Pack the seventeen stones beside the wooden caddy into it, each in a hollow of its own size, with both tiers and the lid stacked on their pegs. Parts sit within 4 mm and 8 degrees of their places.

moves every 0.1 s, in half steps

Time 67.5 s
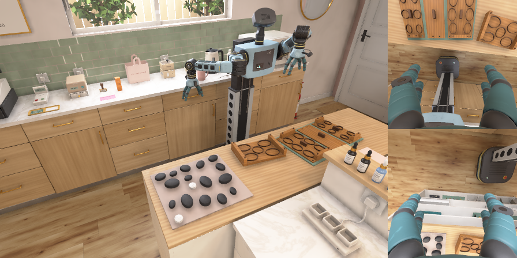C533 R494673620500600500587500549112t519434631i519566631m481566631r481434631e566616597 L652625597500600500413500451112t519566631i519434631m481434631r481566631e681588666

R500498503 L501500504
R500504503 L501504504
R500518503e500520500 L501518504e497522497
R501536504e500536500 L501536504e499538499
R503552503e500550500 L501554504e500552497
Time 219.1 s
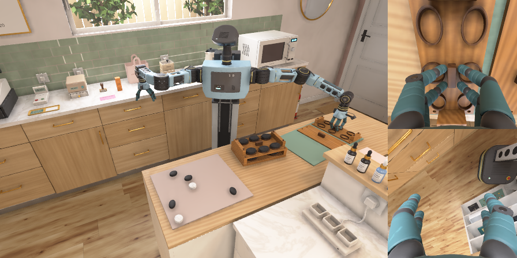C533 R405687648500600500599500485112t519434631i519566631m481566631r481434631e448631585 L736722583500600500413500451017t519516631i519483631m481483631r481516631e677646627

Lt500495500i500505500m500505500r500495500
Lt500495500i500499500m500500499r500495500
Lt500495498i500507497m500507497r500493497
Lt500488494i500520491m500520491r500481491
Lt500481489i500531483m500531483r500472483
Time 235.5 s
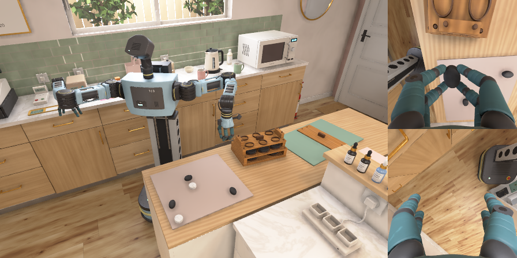C533 R284687598500600500599500484112t519434631i519566631m481566631r481434631e326631534 L543689519499600499534499406017t519515631i519482631m481485630r481515630e551636594

L641472574501510499500e464506571
L636488573501510499500
L616506564501508499500
L594522553501508499500
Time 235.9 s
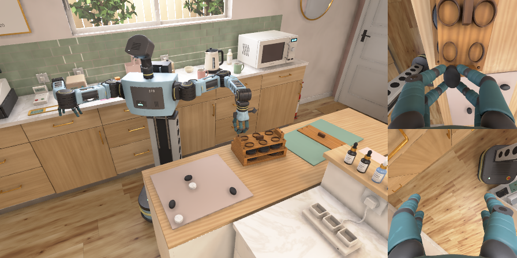C533 R284687598500600500599500484112t519434631i519566631m481566631r481434631e326631534 L564688531499600499529500404017t519515631i519482631m481485630r481515630e545637604

L560538533
L533548518
L513540507
L504524504e500510500
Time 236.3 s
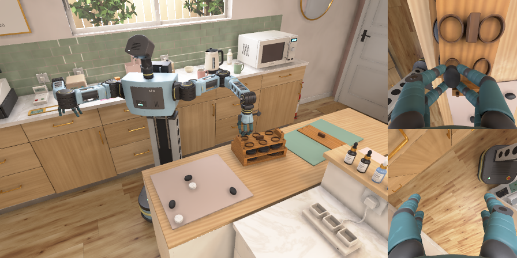C533 R284687598500600500599500484112t519434631i519566631m481566631r481434631e326631534 L570695534499600500527500404017t519515631i519482631m481485630r481515630e544637606

L501510501e500506500
Lt499488495i501520491m501517493r501484493e500506500
Lt499490497i501517493m501513495r501487495
Li501518493m501513495r501487495
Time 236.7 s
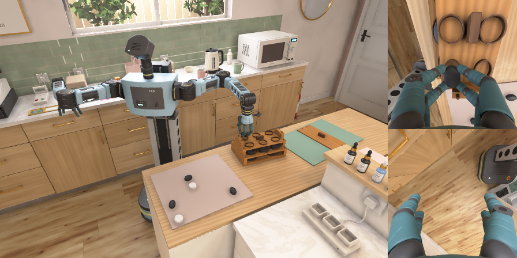C533 R284687598500600500599500484112t519434631i519566631m481566631r481434631e326631534 L570696534499600500527500404017t519515631i519482631m481485630r481515630e544638606

Li501518493m501514495r501487495
Li501518493m501514495r501487495
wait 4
L499504501500504500500
L497508500500506500500
L497512500500510500500
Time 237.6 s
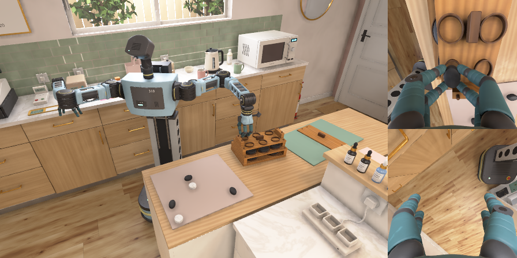C533 R284687598500600500599500484112t519434631i519566631m481566631r481434631e326631534 L570696534500600500526500403017t519515631i519482631m481485631r481515630e544638606

L496512499500510500500
L499514499500510500500
L499516499
L499514501
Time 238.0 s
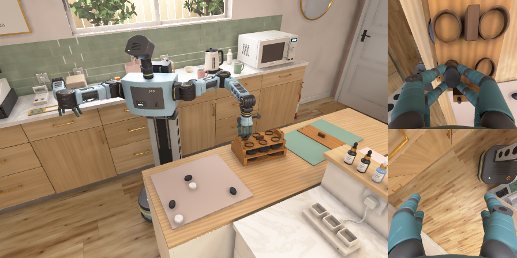C533 R284687598500600500599500484112t519434631i519566631m481566631r481434631e326631534 L569699534500600500521500402017t519515631i519482631m481485631r481515630e544638605

L499512501
hold
Lt499492497i501514495m501510496r501490496
Lt500497499i500505499m500504499r500497499
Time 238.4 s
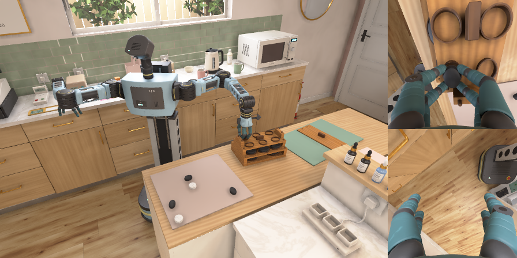C533 R284687598500600500599500484112t519434631i519566631m481566631r481434631e326631534 L569700534500600500520500402017t519515631i519482631m481485631r481515630e544638606

Lt500501500i500499500m500499500r500501500
Lt500503500i500497500m500497500r500503500
Lt500506500i500496499m500495499r500505500
Lt500508500i500495499m500494499r500507500
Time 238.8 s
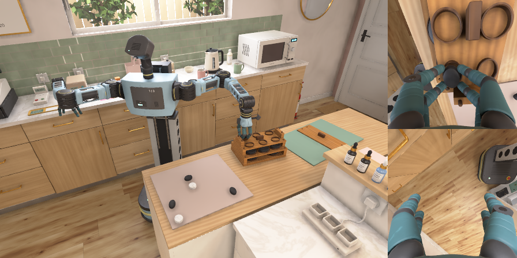C533 R284687598500600500599500484112t519434631i519566631m481566631r481434631e326631534 L569700534500600500520500402022t519517630i519478631m481481631r481519631e544638606

Lt499509501i500497500m500496500r500505500
Lt499503500i500501500r500502500
hold
Lt500499500
hold
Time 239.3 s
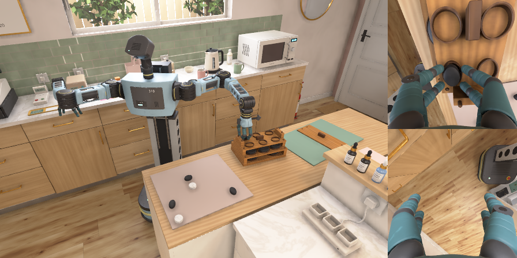C533 R284687598500600500599500484112t519434631i519566631m481566631r481434631e326631534 L569700534500600500520500402030t518523631i519477631m481477631r481523631e544639606

hold
L500484500t500499500
L500466500
L499438499e500496500
L493422496500502500500t500502500i500498500m500498500r500502500
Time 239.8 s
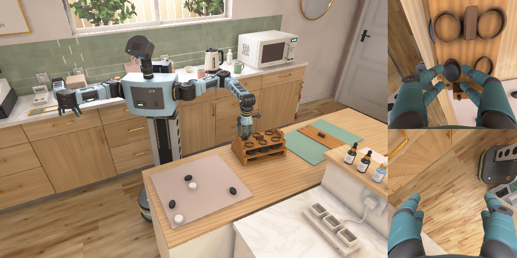C533 R284687598500600500599500484112t519434631i519566631m481566631r481434631e326631534 L569696534500600500520500402029t518522631i519478631m481477631r481523631e544638606

L476426479500508500500
L452446458500514500500
L423472433500522500500
L400492413500526500500e538500428
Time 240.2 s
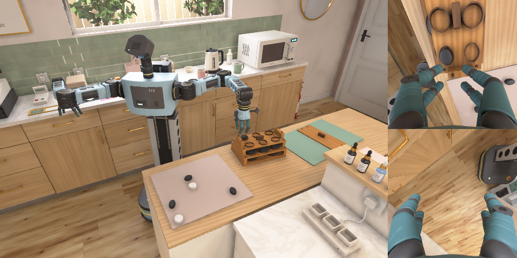C533 R284687598500600500599500484112t519434631i519566631m481566631r481434631e326631534 L562685527500600500513500401033t518524631i519476631m481475631r481525631e546636602

L389514402500530500500e542502412
L385530398500532500500e543508396
L383546399499532501500
L383554399499532501500
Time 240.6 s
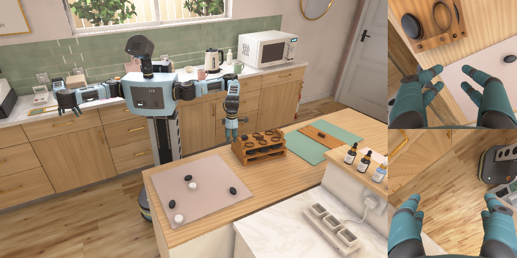C533 R284687597500600500599500484112t519434631i519566631m481566631r481434631e326631534 L544689510501600501495501400033t518525631i519476631m481475631r481525631e554637585

L385562400499530501500
L385564400499530501500
L385564400499530501500
L383562402497532503500
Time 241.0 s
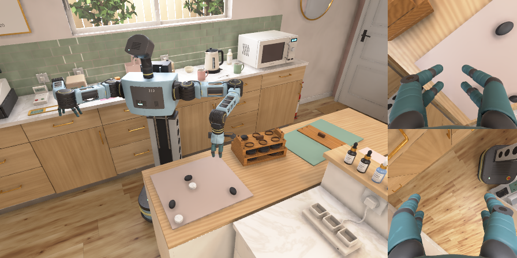C533 R284687597500600500599500484112t519434631i519566631m481566631r481434631e326631534 L525700492501600501477501403033t518525631i519476631m481475631r481525631e557638561

L383560402497532503500
L385558403496532501500
L390556406497530500500
L399552414497528500500
